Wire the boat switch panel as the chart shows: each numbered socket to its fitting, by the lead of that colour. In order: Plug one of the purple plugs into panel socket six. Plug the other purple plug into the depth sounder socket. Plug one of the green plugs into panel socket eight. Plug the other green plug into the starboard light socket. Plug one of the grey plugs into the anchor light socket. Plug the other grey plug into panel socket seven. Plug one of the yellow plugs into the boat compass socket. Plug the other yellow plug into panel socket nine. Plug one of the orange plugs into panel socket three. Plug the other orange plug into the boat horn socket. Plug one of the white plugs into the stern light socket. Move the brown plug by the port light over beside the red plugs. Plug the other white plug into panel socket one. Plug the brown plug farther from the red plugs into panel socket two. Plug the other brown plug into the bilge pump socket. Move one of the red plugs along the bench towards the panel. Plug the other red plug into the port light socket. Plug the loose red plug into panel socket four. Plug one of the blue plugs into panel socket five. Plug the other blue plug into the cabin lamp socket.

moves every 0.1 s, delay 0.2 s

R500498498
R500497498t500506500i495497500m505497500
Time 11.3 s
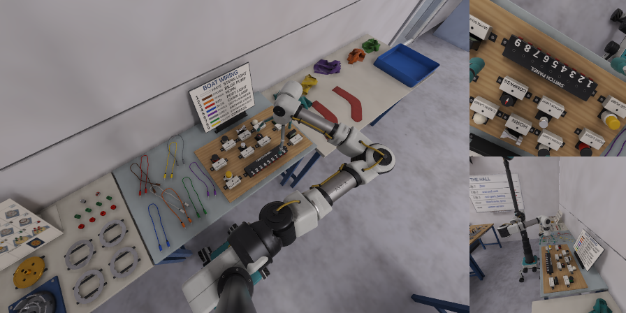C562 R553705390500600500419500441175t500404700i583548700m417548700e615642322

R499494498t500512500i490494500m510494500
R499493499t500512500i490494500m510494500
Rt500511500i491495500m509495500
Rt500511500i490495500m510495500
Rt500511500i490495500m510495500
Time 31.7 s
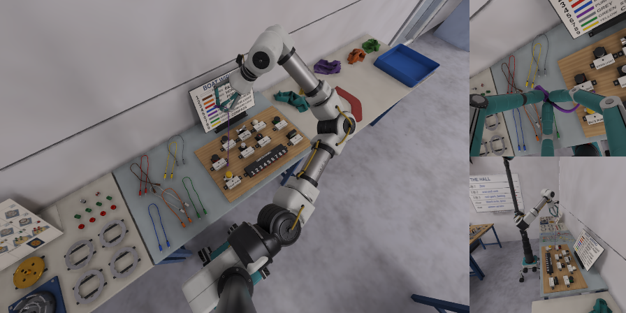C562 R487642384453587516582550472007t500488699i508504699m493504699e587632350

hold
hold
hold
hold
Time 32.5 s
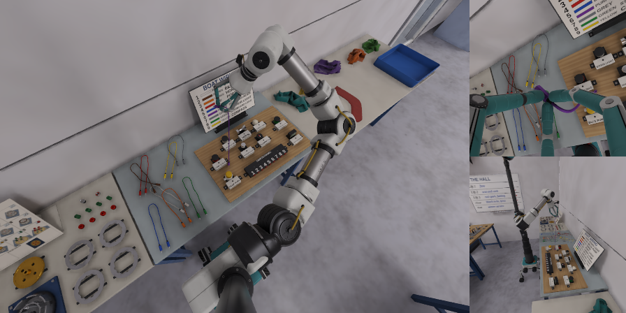C562 R487642384453587516582550472007t500488699i508504699m493504699e587632350

hold
hold
hold
hold
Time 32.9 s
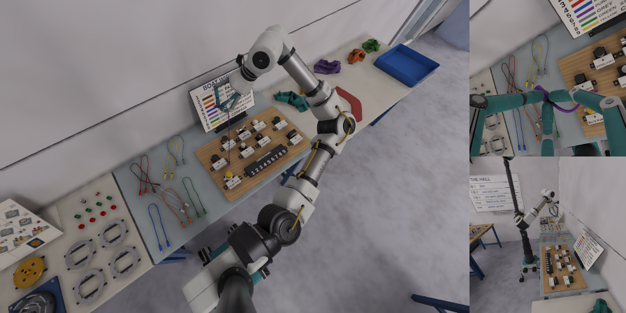C562 R487642384453587516582550472007t500488699i508504699m493504699e587632350

hold
R506507499
R513518500500501499500
R522531502498503494500
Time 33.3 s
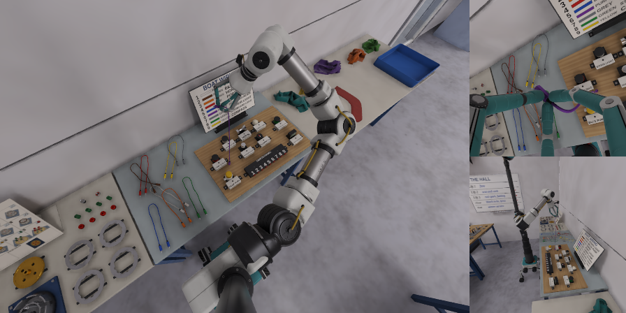C562 R487642384453587516582550472007t500488699i508504699m493504699e587632350

R527539503496505489500
R530545504494508485500
R531550505492509483500e507508496
R533552505491510482500e505507497
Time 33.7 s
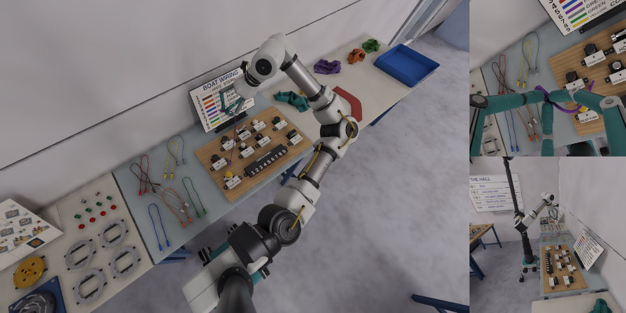C562 R493651385458589516584545468007t500488699i508504699m493504699e591636348

R534552505491509481500
R534553506491509481500
R534554506491509482500
R534554507490510482500
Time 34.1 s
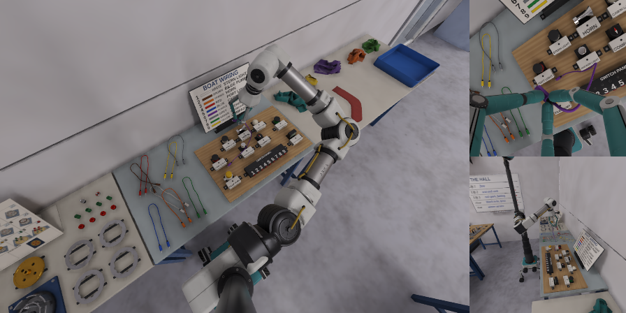C562 R506669387478597510586524456007t500488699i508504699m493504699e593639347

R535554507490510483500
R535554507489510483500
R534554507488509484500
R535554507488509484500
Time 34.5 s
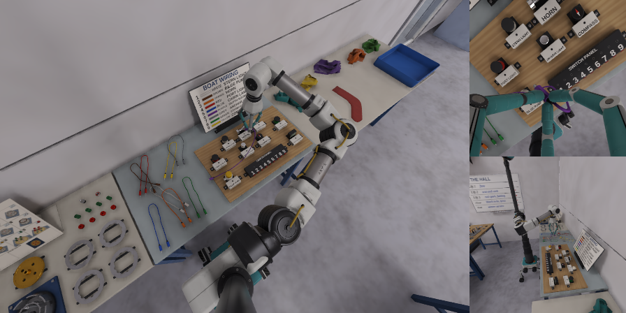C562 R519688389500600500583500445007t500488699i508504699m493504699e593642348

R535555507488509484500e491506507
R535555507488509484500
R535555508487509485500
R535555508487510485500
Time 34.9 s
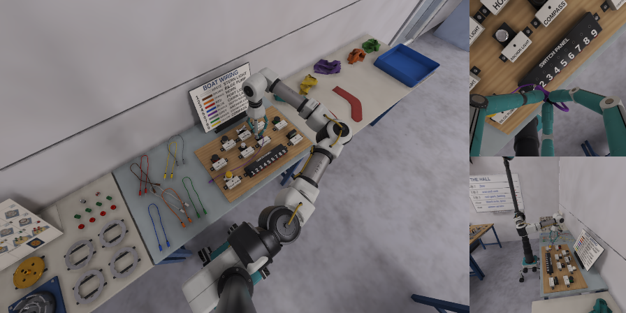C562 R532707391518597484575476438007t500488699i508504699m493504699e591645350

R535556508487510486500
R532558507487509486500
R529559506486509487500
R522557505487508488500
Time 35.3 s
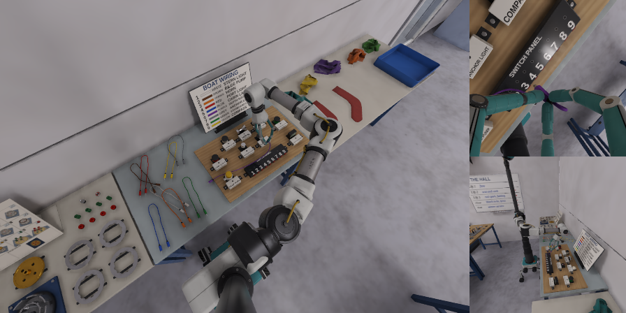C562 R545726393531589466561454436007t500488699i508504699m493504699e584649354

R514552503489507490500
R507543501492505493500
R503532499496503496500
R501518499
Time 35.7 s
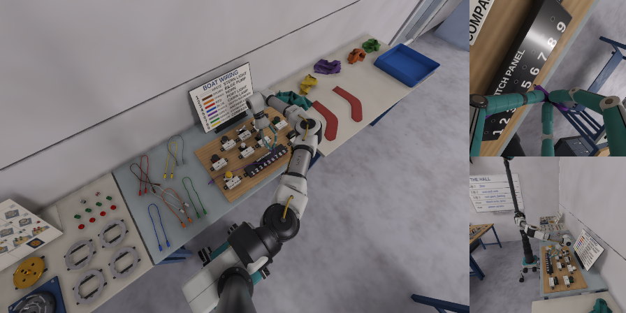C562 R554745394539576448547435440006t500488699i508504699m493504699e571657360

R500507498
hold
hold
hold
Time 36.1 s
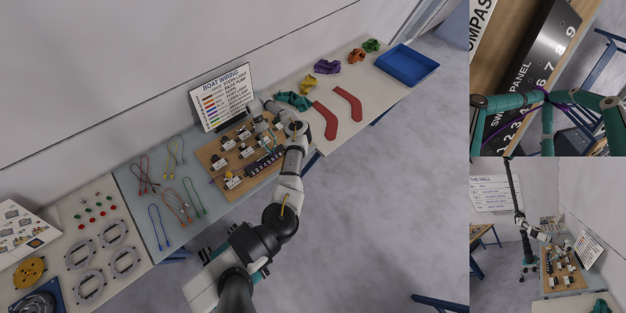C562 R555753394540572444543431441006t500488699i508503699m493504699e565663362

R500502498498500498500
R499506497497500496500
R499508497497500496500
R499507497
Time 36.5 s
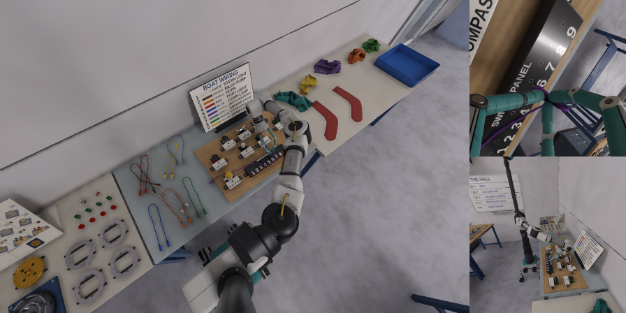C562 R555754395541572444542430442006t500488699i508503699m493504699e565663363

R500506497
R500505498
R499505499500500500500
R499505499
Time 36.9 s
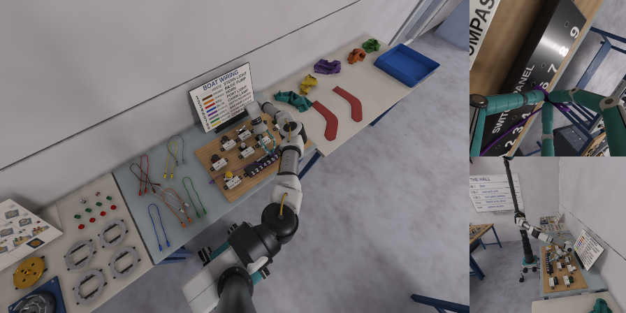C562 R555757394543569442540428443006t500488699i508503699m493504699e561666364

R499504499
hold
hold
R500501498
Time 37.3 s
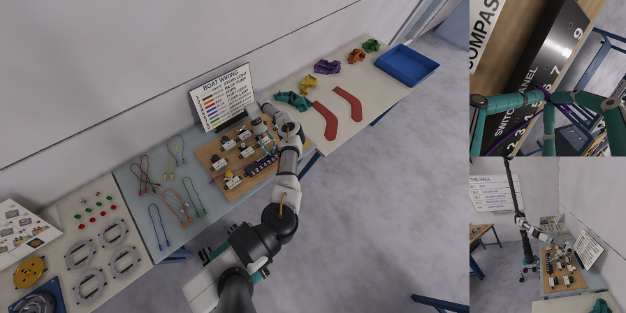C562 R555758394543569442540428444007t500488699i507506699m493506699e560667364

hold
hold
R501503499
R501506500
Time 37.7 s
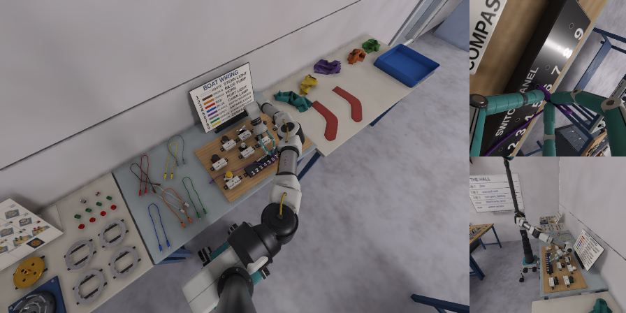C562 R555758395543569442540428444008t500488699i507507699m493506699e560667364

R500509501
R500511501t500499500
R499512501i493492497m507492497
R499514501m507489497
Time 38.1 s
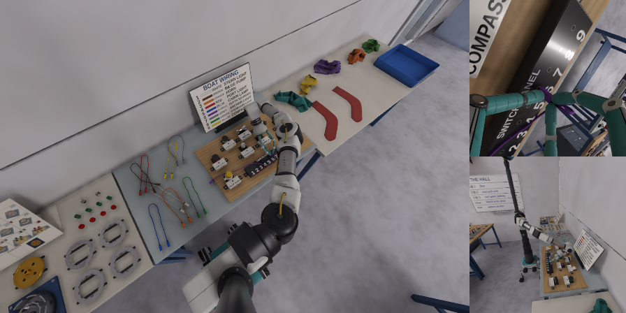C562 R555759395543569442540428444011t500488699i507510699m493510699e558668365

Ri492490497m507490497
R501509499
hold
hold
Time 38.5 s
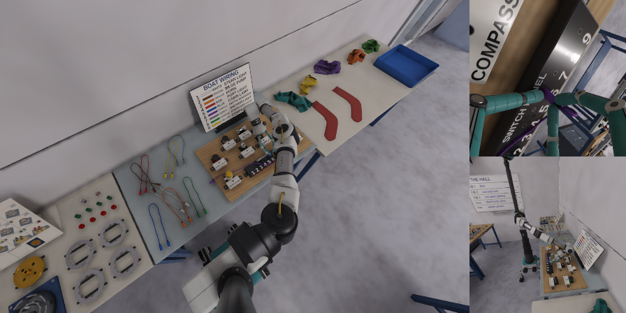C562 R555761397543569441539427444015t500487699i508512699m493512699e555670366

R503499495i494492498m505492498
R504493492i498497499m502497499
R504492492i500501500m500501500
Rt500498500i501503500m499503500
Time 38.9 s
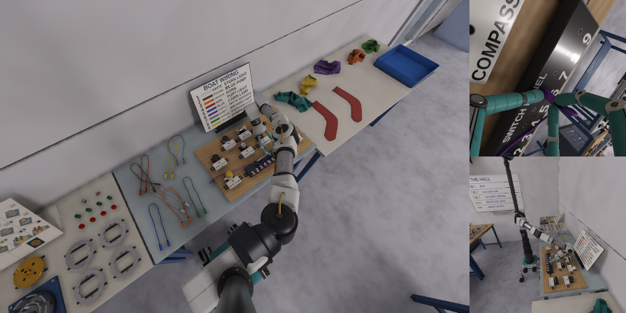C562 R555761397543569442540427444014t500487699i508512699m493512699e556670366

Rt500497500i502505501m498505501
Rt500496500i502503500m498504500
Ri503502500m498502500
R499497499i504499500m495499500
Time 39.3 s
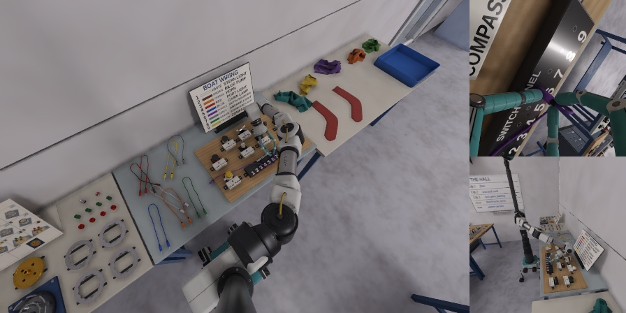C562 R555760394543569442540428443019t500485699i510514699m491514699e559668364

R497494501t500499500i504497500m495497500
R495491504i503496500m496496500
R492487507i502497500m498497500
R492486508i501498500m499498500
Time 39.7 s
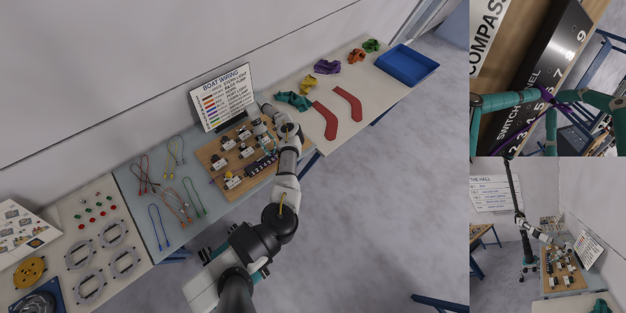C562 R555759395543569442540428443024t500482699i514512699m486513699e559668364

R494489506
Rm499499500
R499497499i500499500
hold
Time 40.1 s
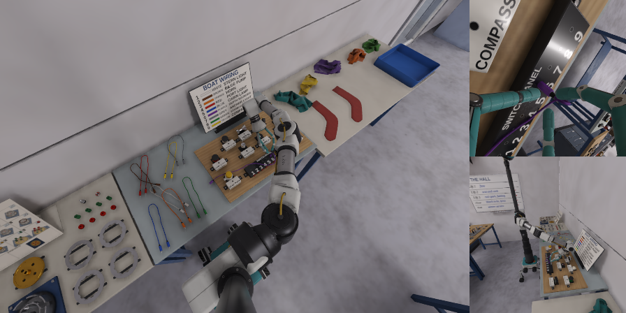C562 R553756398543569442540428443023t500482699i515510699m485510699e556667365

hold
R499487498501499500500
R499475497502497501500
R495464494505492503500e524472497
R490462490507487506500e532466493
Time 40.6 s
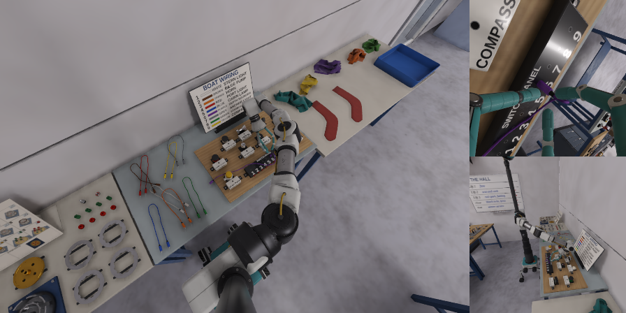C562 R553754398543569443540428443023t500482699i516509699m484509699e556666365

R481467485509484509500e534470491
R473473482509482510500
R468481479509482511500
R466487478509482511500
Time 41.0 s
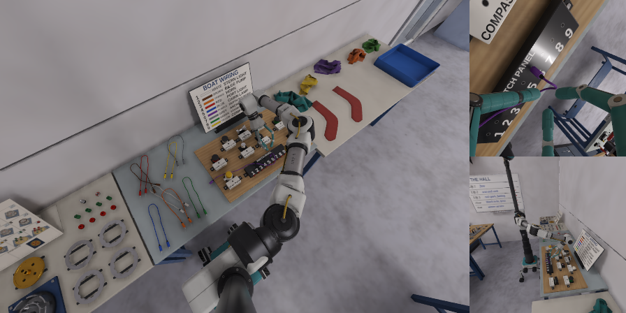C562 R549743396546577456554436445023t500482699i516509699m484509699e566656363

R465492478508482512500
R465495478507482512500
R465497478506481512500
R465498478506481513500
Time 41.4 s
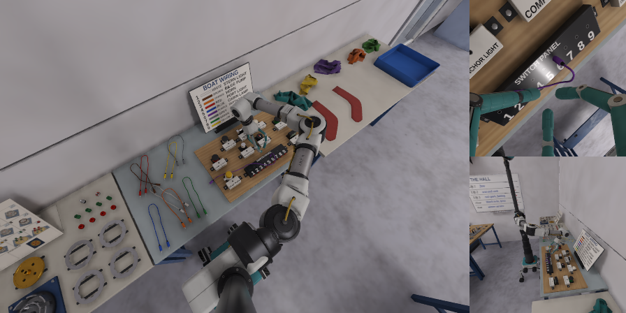C562 R537740391543587474573450452023t500482699i516509699m484509699e575651359

R466498478505481513500
R467497479504482514500
R467497479503482514500
R467498479503482514500
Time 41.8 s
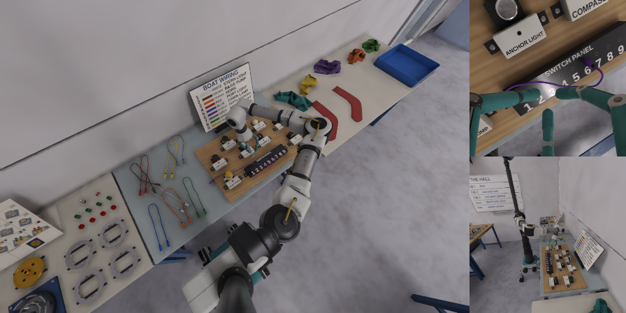C562 R525740385533594489588465468023t500482699i516509699m484509699e579650357

R467498479502482514500
R467498480502481515500e509500496
R467498481501481515500e509500495
R467498481500481515500e508500495
